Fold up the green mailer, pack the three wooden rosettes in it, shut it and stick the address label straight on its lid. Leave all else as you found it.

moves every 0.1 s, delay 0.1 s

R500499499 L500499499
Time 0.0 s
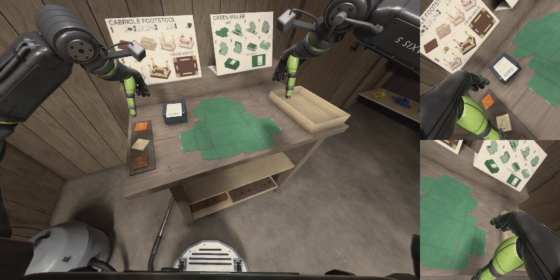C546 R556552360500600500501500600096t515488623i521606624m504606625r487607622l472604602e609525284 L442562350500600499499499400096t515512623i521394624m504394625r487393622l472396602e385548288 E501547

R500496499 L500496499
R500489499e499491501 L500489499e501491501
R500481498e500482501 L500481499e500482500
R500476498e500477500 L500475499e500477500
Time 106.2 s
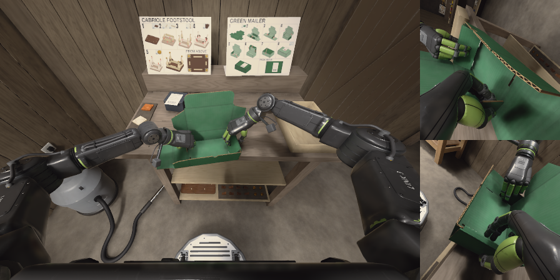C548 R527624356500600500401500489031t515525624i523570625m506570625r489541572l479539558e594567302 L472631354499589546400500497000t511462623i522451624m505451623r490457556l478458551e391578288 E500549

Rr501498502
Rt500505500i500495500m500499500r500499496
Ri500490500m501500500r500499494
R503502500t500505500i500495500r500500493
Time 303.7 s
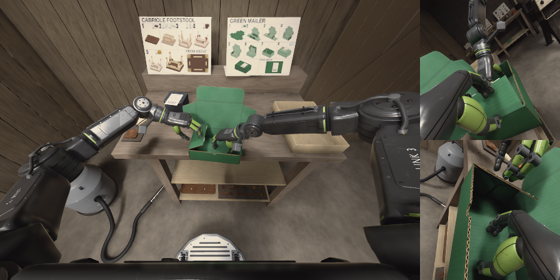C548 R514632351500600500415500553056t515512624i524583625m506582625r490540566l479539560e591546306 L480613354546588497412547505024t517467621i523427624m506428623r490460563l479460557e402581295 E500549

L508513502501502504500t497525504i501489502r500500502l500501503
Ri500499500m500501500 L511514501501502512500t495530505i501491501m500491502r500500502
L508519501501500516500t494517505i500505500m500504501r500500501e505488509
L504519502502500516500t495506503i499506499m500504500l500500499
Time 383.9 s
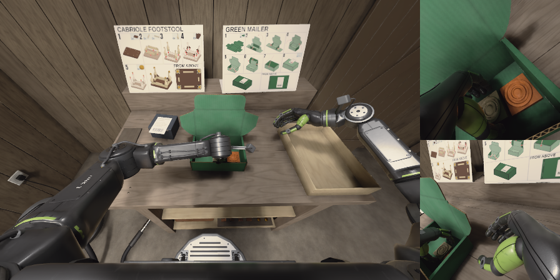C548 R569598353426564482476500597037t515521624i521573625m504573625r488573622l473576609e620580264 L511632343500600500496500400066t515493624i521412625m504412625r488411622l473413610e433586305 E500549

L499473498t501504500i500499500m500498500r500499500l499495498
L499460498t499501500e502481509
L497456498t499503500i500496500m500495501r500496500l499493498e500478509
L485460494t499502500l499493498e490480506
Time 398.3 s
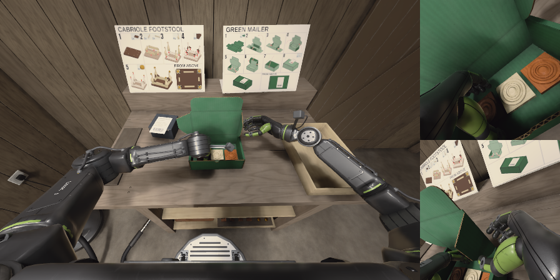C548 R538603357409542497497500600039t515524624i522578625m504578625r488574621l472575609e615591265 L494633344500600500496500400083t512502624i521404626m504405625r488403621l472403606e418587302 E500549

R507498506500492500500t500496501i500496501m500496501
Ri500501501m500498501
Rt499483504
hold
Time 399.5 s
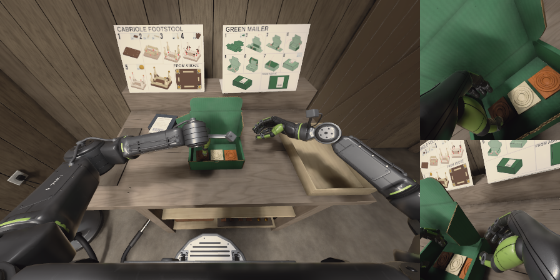C548 R549604348421561497496500600022t515530624i521567625m504567625r488567621l472569609e623579258 L492613341500600500496500400057t515487625i521414626m504415625r488416621l473418610e415578304 E500549

R490502473501501482500t501510497i500494499m500496499 L464478492499501491500t500492500m500512500r500511500l499502499
R483503473500499482500t499494501i500501500m500499500 L457487495498502487500t500497500i500506500m500505500r500505500l500504500
R483503473500499482500i500501500 L454490498498503484500t500498500i500504500m500503500r500503500e443495460
R484503476500500482500t499493502 L455491499499503483500t501489498i500507499m500503499
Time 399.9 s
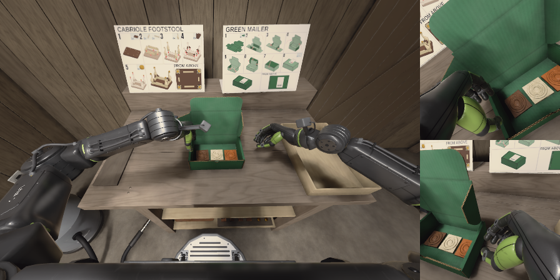C548 R545606336440580498496500600019t515531624i521565625m504565625r488566621l472568609e626574256 L476606339518598498493499400040t515481624i521425625m504426625r488425621l472424609e394576291 E500549

R483503481501500482500 L456490499499503483500t500499500i500502500m500501500r500501500
R481503488501500483500 L459491501499503483500
R479503494500500483500 L463492505498503483500
R478503498500500482500 L470494512497504483500
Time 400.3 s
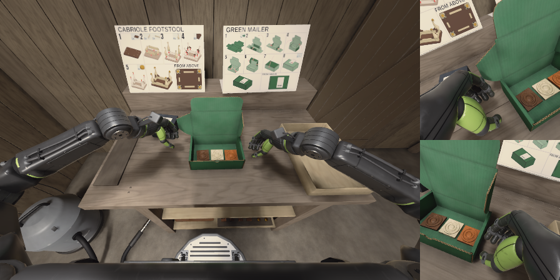C548 R538608331463593499497500600022t515528624i521565625m504565625r488566621l472568609e620580266 L459602340543590494489499401037t515479624i521427625m504427625r488426621l472425609e376572271 E500549

R477503499500499482500 L476494517498505483500
R478503499500499482500 L479495519498504483500
R478503498501500482500 L480495519497504483500
R473503497501500485500 L481495519497505483500
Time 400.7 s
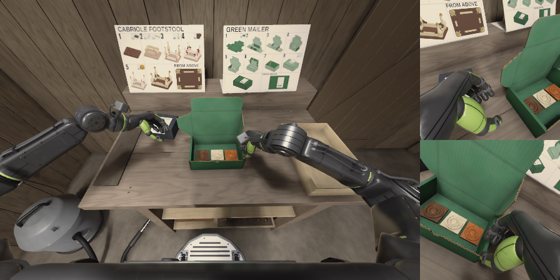C548 R530610330490599500496500600022t515528624i521565625m504565625r488566621l472568609e605586284 L450600348564576488482499402037t515479624i521427625m504427625r488426621l472425609e374571266 E500549

R466503498500500489500 L482495518498505484500
R460503502500500494500 L488496511499503489500
R456503506e456503525 L497498503
R464505517
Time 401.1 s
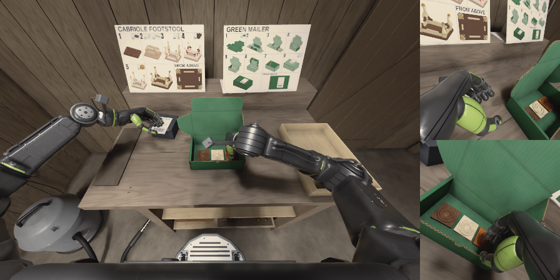C548 R513612332500600500497500600022t515528624i521565625m504565625r488566621l472568609e586589297 L445598353575564483477500403037t515479624i521427625m504427625r488426621l472425609e376575267 E500549

R477508531
R489516530
R495525519
R499530509 L501498499500500500500
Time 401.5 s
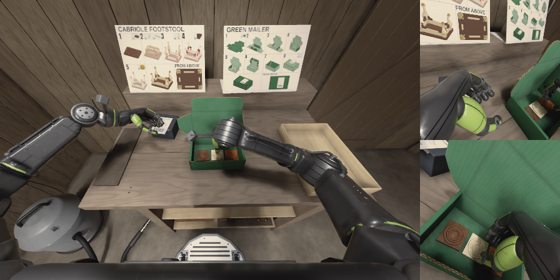C548 R506619343500600499497501600022t515528624i521565625m504565625r488566621l472568609e579590299 L446598353575564483478500403037t515479624i521427625m504427625r488426621l472425609e376575267 E500549

R501528503
R502524500
R501520499 L501499499
R501512499
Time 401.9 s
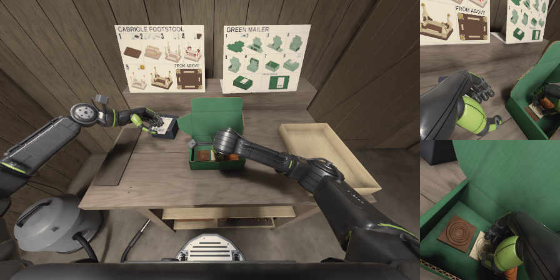C548 R505630344500600500496500600023t514528624i521565625m504565625r488566621l472568609e579595296 L445598353575564483478500403037t515479624i521427625m504427625r488426621l472425609e376575268 E500549

hold
hold
Rt502500500
hold
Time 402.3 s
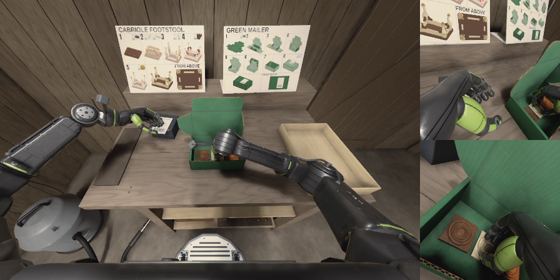C548 R505630345499600500496500600022t514528624i521565625m504565625r488566621l472568609e579595297 L445598354575564483478500403037t515479624i521427625m504427625r488426621l472425609e376575269 E500549

hold
Ri500502501 L502499500
Rt502505499i500499500
Rt502509498i500497499m500498499
Rt502513497i500495499
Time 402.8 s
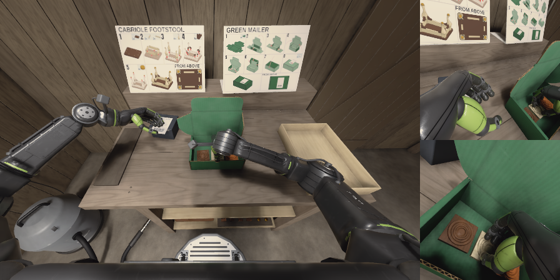C548 R505630345499600500496500600022t514528624i521564625m504565625r488566621l472568609e579595297 L446598354575564483478500403037t515479624i521427625m504427625r488426621l472425609e377576269 E500549

hold
R502507500m500499500 L505501507499501497500
R502508500t502506499e501500500 L513505525497504491500
R502509499t501500501i500501501 L520509539496506486500
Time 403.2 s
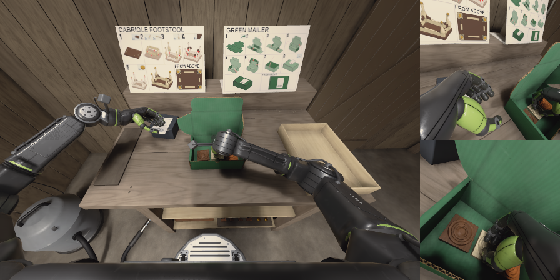C548 R505630345499600501496499600006t515539621i521558623m504562623r488566621l472568609e579595297 L448599359578559480475500403037t515479624i521427625m504427625r488426621l472425609e381579274 E500549

Rt500496501i500504501m500502501 L523510542496506485500
R503508498t500494502 L523509536496506487500
Rt500493502i500505502 L526506520498503492500e529504525
Ri500505502m500503502 L529503505
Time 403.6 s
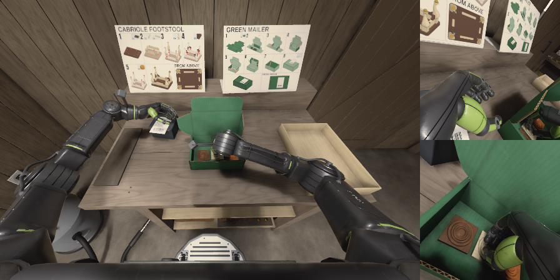C548 R505630345499600501496499600007t516538622i521558623m504562623r488566621l472568609e579594297 L459602373586542470467500406037t515479624i521427625m504427625r488426621l472425609e398585290 E500549

Rt500493503i500506502 L530502498
Rt500492503 L529501495
L519501488500497500500
L509501481500494500500
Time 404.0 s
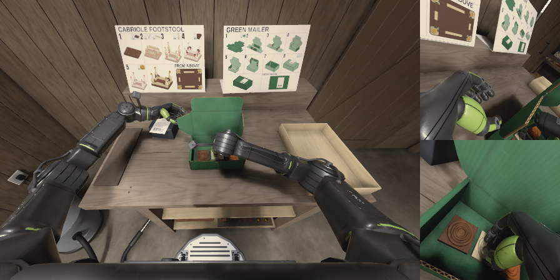C548 R505630345499600501496499600008t516538622i521560624m504562624r488566621l472568609e579594297 L470603371586542472469500405037t515479624i521427625m504427625r488426621l472425609e399587289 E500549

L505500475500489501500
L508499473500485501500
L513499476500484500500
L518499481500485499500
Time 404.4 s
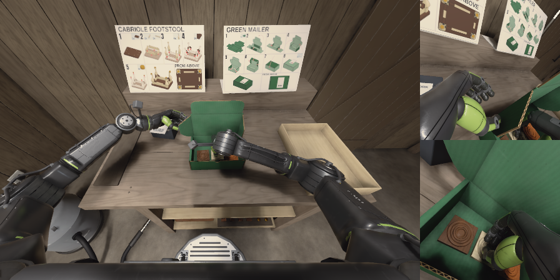C548 R505630345499600501496499600009t516538622i521560624m504562624r488566621l472568609e580594297 L473604361590543490489500401035t513477624i521427625m504427625r488426621l472425609e387586278 E500549

L524499486500488499500t503503501
Rt500491502 L527498491500492499500t503499501i500504500m500504500r500504500l500504500
L523498497t503493499i500505499m500503499
L516498501t503479495i500511498m500506499r500506500l500506500
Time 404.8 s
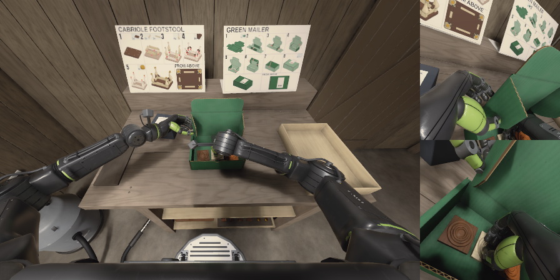C548 R505630345499600501496499600009t516537622i521560624m504562624r488566621l472568609e579594297 L482603357591542501501500400031t514476624i521430625m504429625r488429621l472428609e386584278 E500549

L513499503t504468488i500516495m500508497r500505500
L512499503t504474491m500508498r500505500l500503500
L513500503t502483493i499516495m500510497r500505500l500504500
L513499504t501490496i499514496m500509498r500504500l500504500
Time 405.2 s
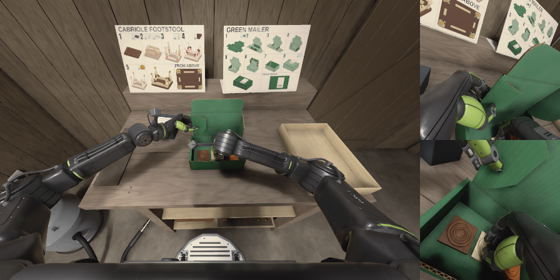C548 R505630345499600501497499600009t515537622i521560624m504562624r488566621l472568609e579594297 L486603359591542502502500400002t515455618i521439623m504437623r488435622l472432609e390587280 E500549

L514499505500500500500t502489496i500514496m500508498r500504500l500504500
L513500506t503486494i500515495m500508497l500503500e509501509
L511500503t503484493i500516495m501509497r500503500l500503500
Lt503482492i499517494m501509497r500505498l500503500
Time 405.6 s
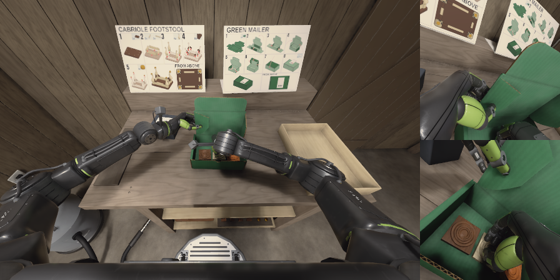C548 R506630345500600501497499600012t513535622i521562624m504563624r488566621l472568609e580594297 L489603361591542502502500400001t515456619i521441623m504440623r488438622l472437609e392587283 E500549

Lt503481491i499518493m501510496r500506498
L505500499t502485494i499514495m500508497r500505498
L501500497t501495498i500504498m500502499r500501500l500499500
L497500496t500501500i501498500m500498500r500498500l500497500
L493500495t500503500i501496500m500496500r501496500l500495500
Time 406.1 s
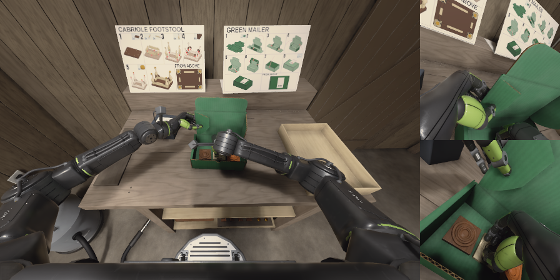C548 R505630345499600501497499600012t513536622i521562624m504563624r488566621l472568609e579594297 L489603361591542502502500400002t515457620i521441624m504439624r487438622l472438609e391587282 E500549

L490500495t500505500i500495500m500495499r501495500l500494500
L489500496t500515502i500489500m500490500r501492499l500490500
L489500496t501519503i499489500m500490500r500492499l500490500
L490499495t501520503i500491501r500492499
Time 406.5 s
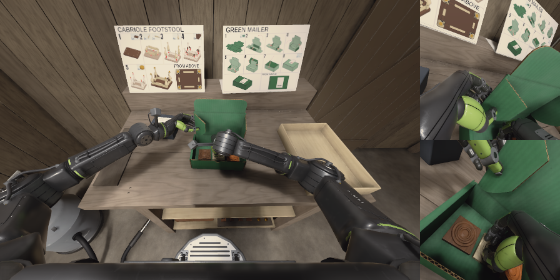C548 R505630345499600501496499600012t513536622i521562624m504563624r488566621l472568609e579594297 L484604359591542502502500400023t514468622i521431624m504430624r488430622l472429610e387585279 E500549

L490499495t500509502i500498501m500499501r500497500
L486499497500502500500t500501501i500501501r500501500
L482500501500504501500t500495500i500501500m500499500r500504500l500503500
L482500505500506501500t501488498i500504499m500501499r500501500l500500499
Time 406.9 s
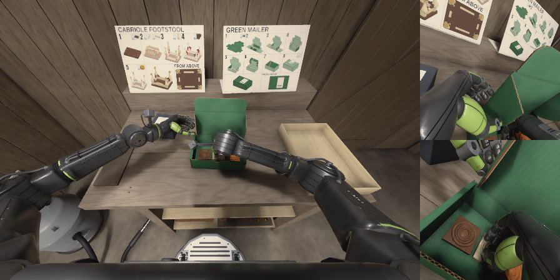C548 R505630345499600501497499600012t513536622i521562624m504563624r488566621l472568609e579594297 L479604358591542500500500400040t515481624i521426626m504426625r488426621l473424610e383581277 E500549

L487499507500509500500t500499500i500501500m500501500
L493498504500507499500l500499500
hold
hold
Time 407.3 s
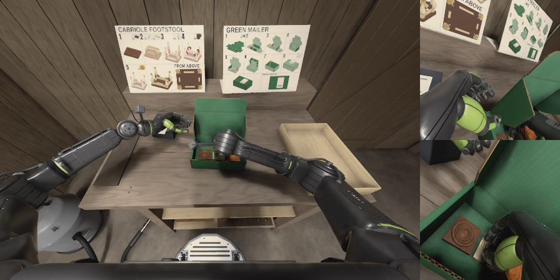C548 R505630345499600501497499600012t513536622i521562624m504563624r488566621l472568609e579594297 L474604360590542491490500400036t515478624i521427625m504427625r488426621l473425609e385582277 E500549

Lt500501500
hold
hold
R503495497498505500500 L497492502501505506500t500495500i500505500m500505500r500505500l500505500
R506481496498509500500m500502501 L493485503503510511500
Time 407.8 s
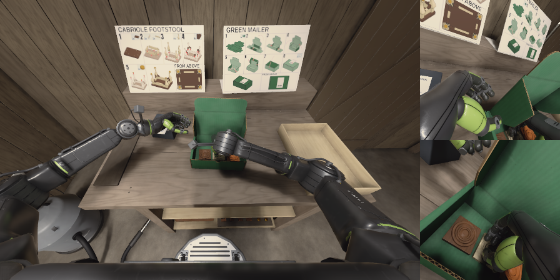C548 R506629344500600500499500600017t515532623i521564625m504564625r488566621l472568609e579594297 L473603360589545489488500401035t515478624i521428626m504428625r488427621l473426609e385581278 E500549

R507464495500507500500t500496501i500502500m500502500r500501500l500501500 L492481503503512513500i500505500m500505500r500505500
R506457487t500496500i500504500m500504500r500502500l500502500 L494481502503512513500t501492498i500505499
R508465472t500495500i500505500m500504500r500503500l500503500 L496478502503510514500t500501500i500501500m499500500
R511477461500501500500r500503500e509497499 L499475501503506514500t500501500m499500500
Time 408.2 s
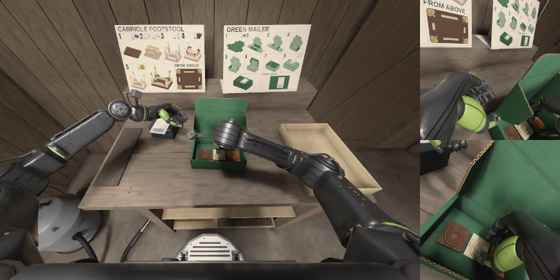C548 R509614338500600500506500600027t515526624i521568625m504568625r488568621l472570609e579591299 L469595361575562477471500404022t516471623i521434625m504433625r488432621l473430609e387574284 E500549

R516487466501503504500e517502492 L503469501504501515500
R520494478502505509500e526507484 L506465502505498516500
R523498488502506513500 L508462502505496517500
R525498494503507515500 L509463502505496517500
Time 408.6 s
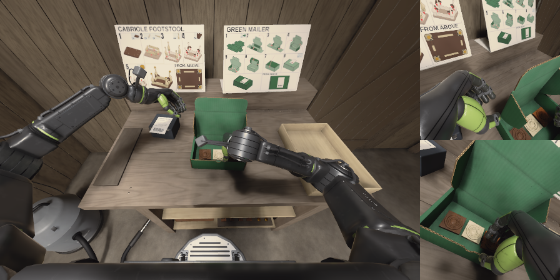C548 R516610328487599504512498599030t515524624i521569625m504569625r488570621l472571609e589593293 L470581362558579483472500404026t515474624i521433625m504433625r488432621l473430609e388562290 E500549

R525498496503508516500 L509463502505496516500
R524499496504509516500 L510465501504496516500
R524499496504509516500 L516473499502496516500
R524499497504508516500 L524482498501495516500
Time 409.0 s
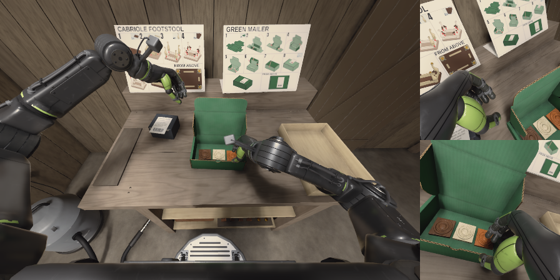C548 R525610327465593512526497597030t515524624i521569625m504569625r488570621l472571609e604595278 L474568364538592490478499402026t515474624i521433625m504433625r488432621l473430609e395549297 E500549

R524500497504508516500 L528487499500494516500
R523500497504508516500t500495500i500505500m500506500r500505500l500506500 L528488499500494516500
R523500501503507513500e528483466 L527488498500495516500
R522502508502505510500m500504500e522482474 L526488498500495515500
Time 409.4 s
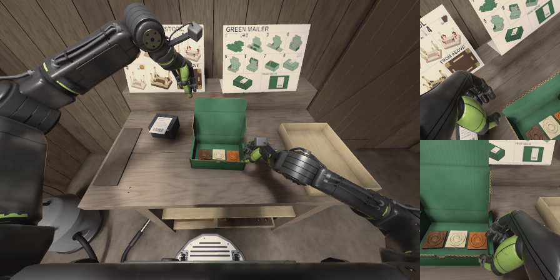C548 R534610327447582522537499593037t515521624i521573625m504573625r488574621l472576609e617590261 L485563364515599493487494401026t515474624i521433625m504433625r488432621l473430609e410538306 E500549

R515506518502503506500e509493487 L529489498500495513500
R506509523e497503502 L533493498500496511500
R500506516500500500500 L539498498
L544501496
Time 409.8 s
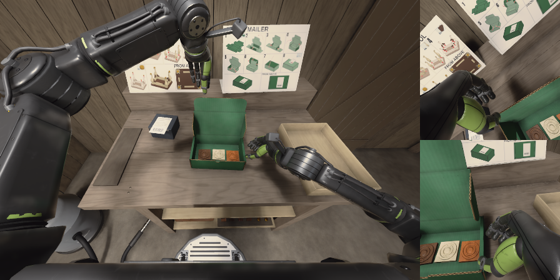C548 R538613336443578524540500592040t515520624i521574625m504574625r488575621l472577609e618589258 L499561364500600493494493400026t515474624i521433625m504433625r488432621l473430609e430530310 E500549

L546503495500500500500
L544502495e543496501
L527501496
R499499499
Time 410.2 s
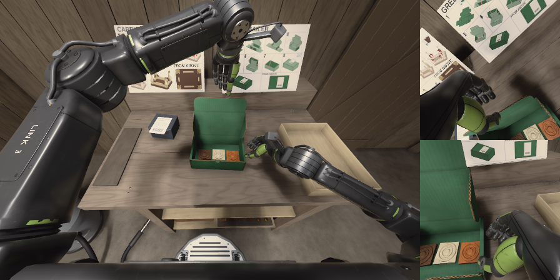C548 R538613335443579524540500592040t515520624i521574625m504574625r488575621l472577609e618589259 L516562362499600492494492400026t515474624i521433625m504433625r488432621l473430609e445529311 E500549

hold
hold
hold
hold
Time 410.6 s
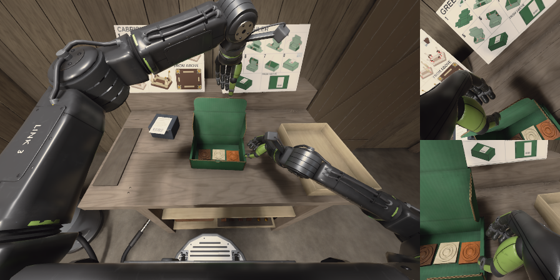C548 R538613336443579524540500592040t515520624i521574625m504574625r488575621l472577609e618589259 L516562362500600493494493400026t515474624i521433625m504433625r488432621l473430609e446529311 E500549

L500499497
hold
hold
hold
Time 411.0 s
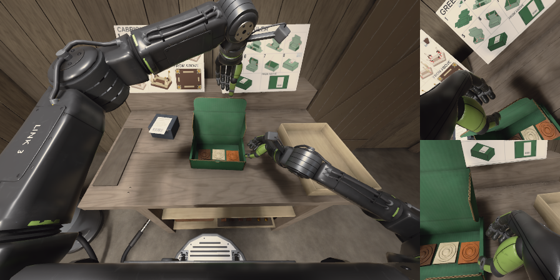C548 R538613336443579524540500592040t515520624i521574625m504574625r488575621l472577609e618589259 L516562362500600493494493400026t515474624i521433625m504433625r488432621l473430609e445529311 E500549

hold
hold
R499505500
R499511500500499500500
R499512499
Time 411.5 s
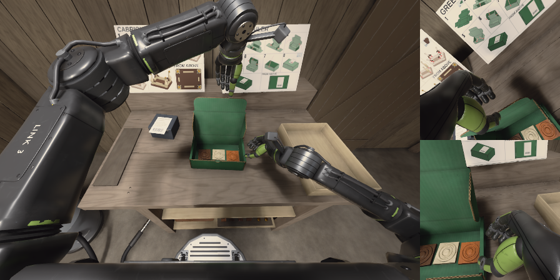C548 R538615336443579524539500592040t515520624i521574625m504574625r488575621l472577609e618590258 L516562362500600493494493400026t515474624i521433625m504433625r488432621l473430609e445529311 E500549

R500511499
R499510499500500499500 L498499499
R497509500t494500501
Rt492499501
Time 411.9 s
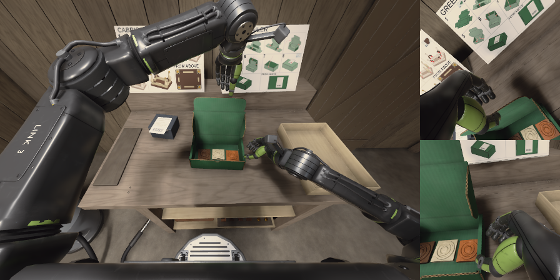C548 R538616336442578524538500592040t521520624i521574625m504574625r488575621l472577609e618590258 L516562362500600493494493400026t515474624i521433625m504433625r488432621l473430609e445529312 E500549

Rt491499501
Rt494498500
Rt501500500 L499498497501500500500
R500499497 L500501489503499500500
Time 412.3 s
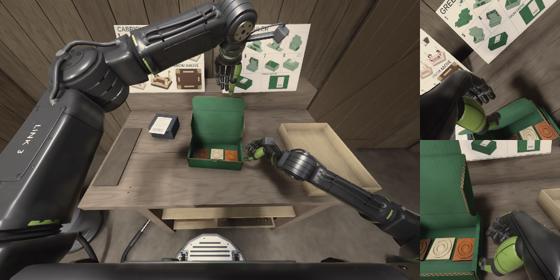C548 R538619336443579523538500592041t512519625i521574625m504574625r488575621l472577609e618591257 L516562362500600493494493400026t515474624i521433625m504433625r488432621l473430609e445529311 E500549

R500500498 L500506484504499500500
Rt502500500 L499513489
L498518498
L499521502
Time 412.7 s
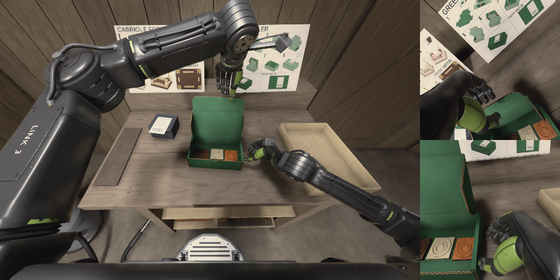C548 R538619336443579524539500592040t514519625i521574625m504574625r488575621l472577609e618591257 L516566358499600497495497400026t515474624i521433625m504433625r488432621l473430609e442532312 E500549

L499518502t500496500i500505500m500505500r500504500l500505500
L499511501
L499502501i500506500m500505500r500505500l500505500
L499499502499500500500t500497500i500506500m500505500r500504500l500505500
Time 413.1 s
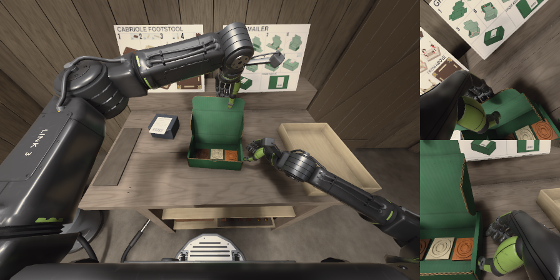C548 R538619336443579524538500592040t515519625i521574625m504574625r488575621l472577609e618591257 L516573359500600496495496400018t515470624i521437626m504437625r488436621l473434609e442535313 E500549

L499498502t500497500i500506500m500505500r500504500l500505500
L499499502499500500500i500506500m500505500r500505500l500505500
Rt501500499 L499499502499500500500t500497501i500506500m500505500r500505500l500505500
L499499502499500500500t500497500i500506499m500505500r500505500l500505500
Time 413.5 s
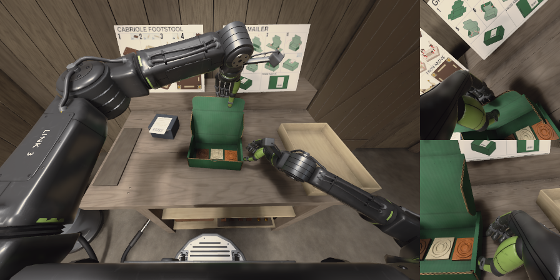C548 R538619336443579524539500592040t515519625i521574625m504574625r488575621l472577609e618591257 L516573361499600495495495400009t515467624i521444626m504443625r488441621l472440609e443535313 E500549

L499499501t500496500i500505499m500505500r500505500l500505500
Rt500500501 L499499497507500499500t500495500m501504500r500505500l500504500
R499499499 L498499493514499499500t500497500i500501500e488496499
L498500490517499499500t501485495i499508497m501504498r500506500l500506500
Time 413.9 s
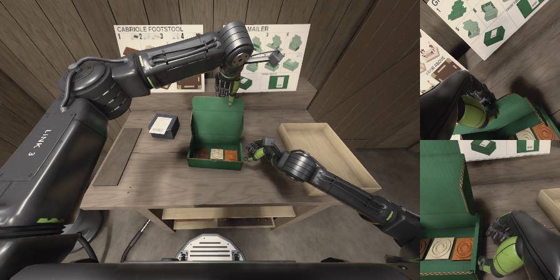C548 R538619336443579524539500592040t515519624i521574625m504574625r488575621l472577609e617591257 L516573361500600501495501400001t515464625i521449625m504448626r488448622l472446609e441534312 E500549

L498501489518500499500t504470485i498516492m500508495r500504498l500505500
L499502490518500499500t506459476i498522488m500511493r501507497l501503499
L499502491518500499500t506460476r501507496l502504498
Rt500499499 L499503492518500499500t506459476i496521489m502511495r501506497
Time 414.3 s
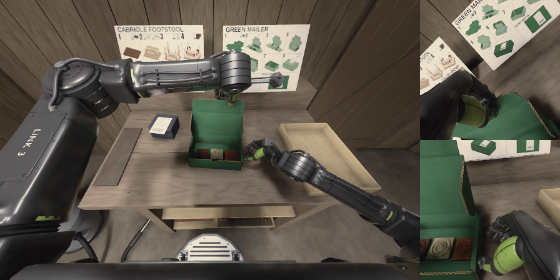C548 R538619336443579524539500592040t515520625i521574625m504574625r488575621l472577609e618591257 L516574358501596528495528404000t515462624i521451625m502450624r487449622l472448610e437534313 E500549

L499505493518499499500e501501500
L499506494518499499500i498523488l503504498
Rt501498500 L499508494518499499500m502511494
L499509495517498499500
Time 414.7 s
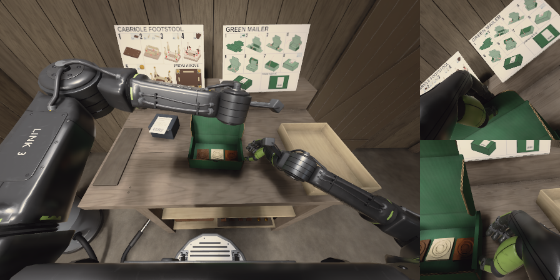C548 R538619336443579524538500592039t514520624i521574625m504574625r488575621l472577609e618591257 L516574356503585553495553415000t515462624i521450625m504450625r487449622l471447610e437535313 E500549

Rt502498501 L499511496517498498500
Rt502497501 L500512497518499498500
L500513497518499499500e517510502
L500514498517499499500t506461477m499512493r501507497l503505498
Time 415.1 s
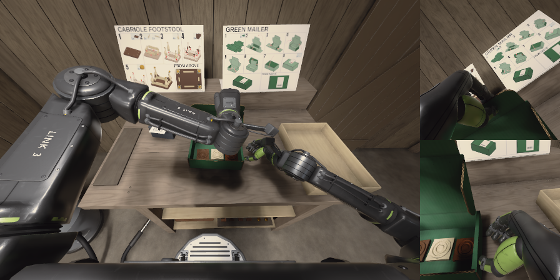C548 R539619336443579524538500592039t514520624i521574625m504574625r488575621l472577609e618591258 L516575355504567574496574433000t515461623i521450625m506449625r487449622l472447610e442538314 E500549

Rt503497501 L500514499517499499500
L499515499518499499500e516525502
L499515498518498498500i498524487m504510494r502507497l503503499e513533502
Re500502500 L499516498517499498500e510535501
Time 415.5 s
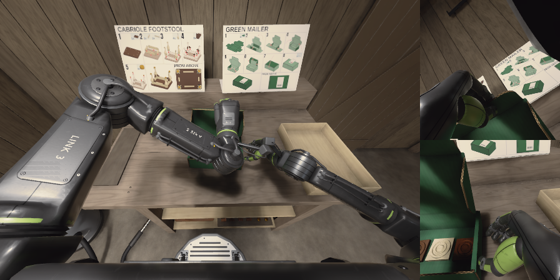C548 R538618336443579524538500592040t515520625i521574625m504574625r488575621l472577609e618591258 L516578355505545589497589455000t514461623i521450625m502449625r487449622l472449609e447546315 E500549

Rt502497500 L499516498516499499500t505470485i498518491m502508495r501506498l502501499e507532500
L498513497t501489496i499506497m497504498r500502499l500501500e504524499
L496510497501499500500t499501500i499499500m496500500r499499500l499498500e497517499
L494508498497499500500t499503500i500497500m497498500r500496500l499495501e493513499
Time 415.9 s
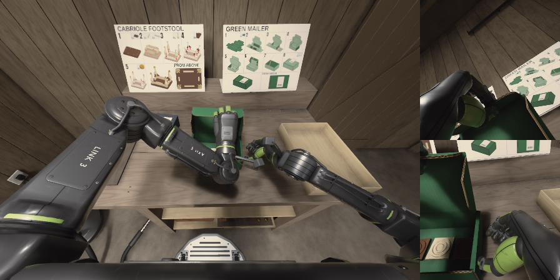C548 R538619336443579524538500592041t516518625i521574625m504574625r488575621l472577609e618591257 L516583353505528596498596472000t515462624i521449625m503448625r487449622l473450609e448556314 E500549

Rt501499500 L492508498496499500500t500504500i500496500m499496500r500495500l499494500e492512499
Rt499501500 L492507497497499500500t500516500i500483499m499484499r499480500l499483500e493511499
Rt498502500 L492507498497499501500t500520500i500474498m501474498r500473499l499480501e493510499
L492506498497499501500t500515500i499475496m502476497r501480499l500483501e491510499
